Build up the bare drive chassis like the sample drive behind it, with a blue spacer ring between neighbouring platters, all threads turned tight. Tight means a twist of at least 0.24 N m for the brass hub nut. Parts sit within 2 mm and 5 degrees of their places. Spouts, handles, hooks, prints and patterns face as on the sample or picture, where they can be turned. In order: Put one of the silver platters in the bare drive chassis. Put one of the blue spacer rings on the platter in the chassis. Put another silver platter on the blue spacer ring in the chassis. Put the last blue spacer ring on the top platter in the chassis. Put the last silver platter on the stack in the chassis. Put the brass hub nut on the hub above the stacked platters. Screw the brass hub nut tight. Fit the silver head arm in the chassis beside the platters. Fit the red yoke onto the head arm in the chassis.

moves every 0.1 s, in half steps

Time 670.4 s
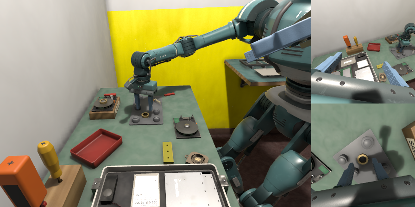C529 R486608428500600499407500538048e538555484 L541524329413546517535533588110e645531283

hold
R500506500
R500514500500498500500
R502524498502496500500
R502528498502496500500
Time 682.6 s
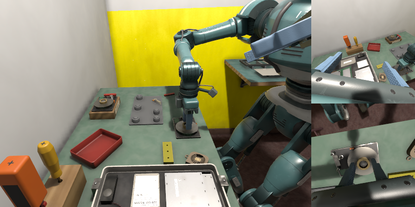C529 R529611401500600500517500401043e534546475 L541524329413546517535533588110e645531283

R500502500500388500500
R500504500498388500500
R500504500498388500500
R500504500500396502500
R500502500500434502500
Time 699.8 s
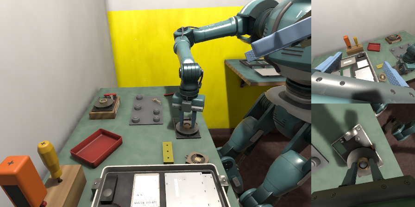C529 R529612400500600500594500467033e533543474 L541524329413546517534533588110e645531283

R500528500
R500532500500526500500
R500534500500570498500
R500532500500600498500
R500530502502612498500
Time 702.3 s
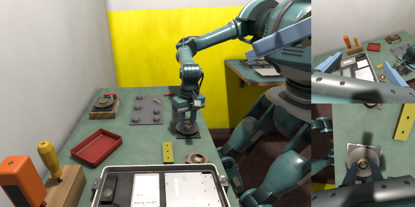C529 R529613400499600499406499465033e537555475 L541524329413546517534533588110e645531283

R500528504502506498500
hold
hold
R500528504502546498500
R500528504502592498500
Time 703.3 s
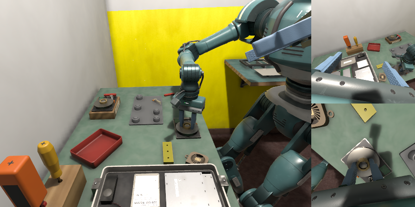C529 R529613400499600499412500547033e539560475 L541524329413546517534533588110e645531283

hold
R502528504502546496500
R502528504502592496500
R502528504502612496500
R502528504502606496500
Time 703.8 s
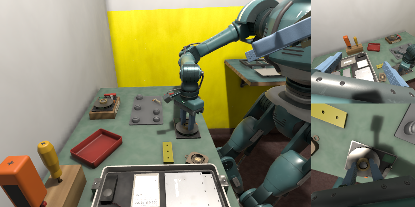C529 R529613400499600499455500589033e541563475 L541524329413546517534533588110e645531283

R502528504502568498500
R502526504500526498500
hold
hold
R502526502502546498500
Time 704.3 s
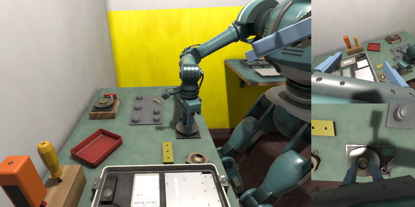C529 R529613400499600499476500597033e542565474 L541524329413546517534533588110e645531283

R502526502502592496500
R502526502500612496500
R502526502500606498500
R502526502500568498500
R500526502500528498500
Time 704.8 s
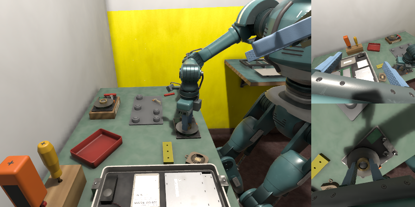C529 R529613400499600500551501586033e545571473 L541524329413546517534533588110e645531283

hold
hold
R500526502500544498500
R500526502500580498500e510516500
R500526502500564498500e506510502
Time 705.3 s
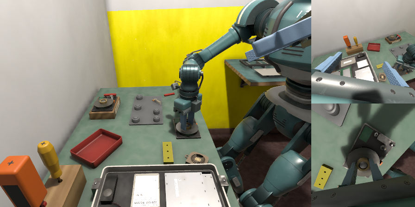C529 R529613400500600499572501569033e546572473 L541524329413546517534533588110e645531283

hold
hold
hold
R500518500
R500512502
R500506502
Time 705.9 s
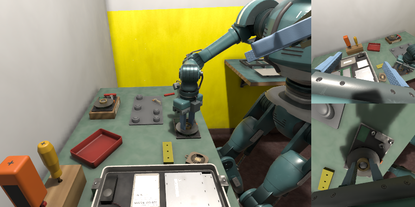C529 R529613400500600499579501562033e546572473 L541524329413546517535533588110e645531283

R500502502
R500500502
R500500502502502500510
hold
hold
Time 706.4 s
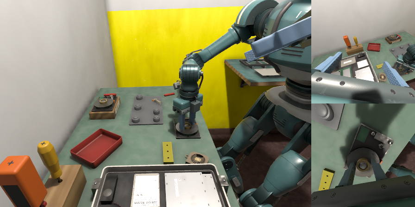C529 R529613401500600500580500560043e546572473 L541524329413546517535533588110e645531283

hold
R500500498500494500500
R500498498500456500500
R502498500500414500500
R500496502500392500500
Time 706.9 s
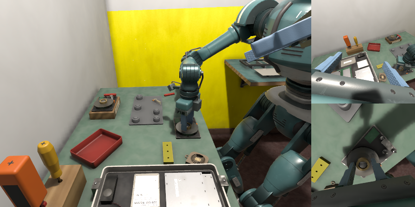C529 R529613401500600500549500587043e544569473 L541524329413546517535533588110e645531283

R500496500498388500500
R500496500498388500500
R500496500500388500500
R500496500500388500500
R500496500500388500500
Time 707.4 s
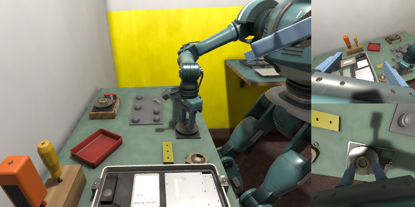C529 R529611400500600500451500587043e540561475 L541524329413546517535533588110e645531283

R500496500498388500500
R500496500498396500500
R500490500500434500500
R500482502500474500484
R493474516496488500500
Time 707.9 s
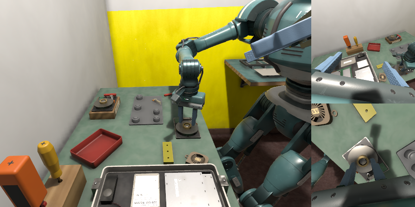C529 R529608401500600500409501542035e537556475 L541524329413546517535533588110e645531283

R485468531492484500500
R476472543490478500500
R474480547490476500500
R474490551490472498500
R472496555488468498500
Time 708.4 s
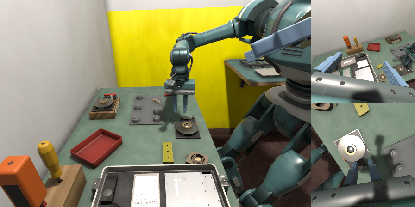C529 R522602413503600491402504521027e538552489 L541524329413546517535533588110e645531283

R472500559486466497500
R470500559486466499500
R470500559486466499500
R470500559486466497500
R470498561486466497500
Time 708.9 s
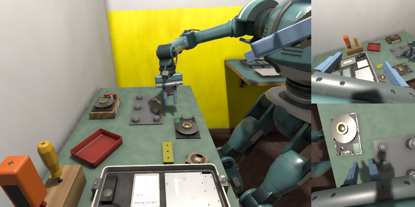C529 R514602429509597480401507489027e544551506 L541524329413546517535533588110e645531283

R470500561488466500500
R472500561488466500500
R472498559486466497500
R472498559486466497500
R474500553486466499500
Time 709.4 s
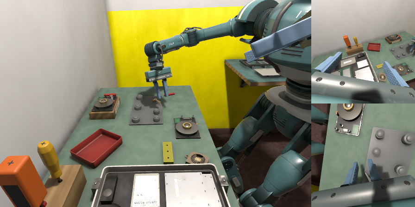C529 R507602445518594472409505458027e548549514 L541524329413546517535533588110e645531283

R478504547488466500500
R480506543490470500500
R478514545490474500500
R476522551490476500500
R480522541494482500500
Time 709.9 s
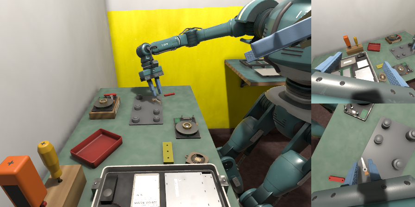C529 R501605458527591468423500437027e549550515 L541524329413546517535533588110e645531283

R489516524496488500500
R496508508498494500500
hold
hold
R500506502
R498512502500498500500
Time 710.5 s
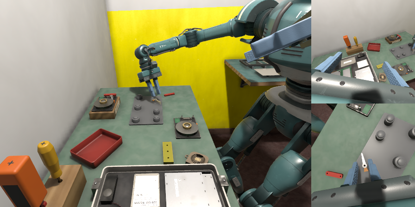C529 R500607459528591468425500434027e549550515 L541524329413546517535533588110e645531283

R498518502500496500500
R498520502500496500500
R500520500
R500518500
R500516500
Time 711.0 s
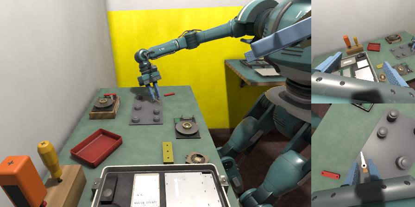C529 R499612460529590469427500432027e549552513 L541524329413546517535533588110e645531283

R500512500
R500506500
hold
hold
R500500500500500500473
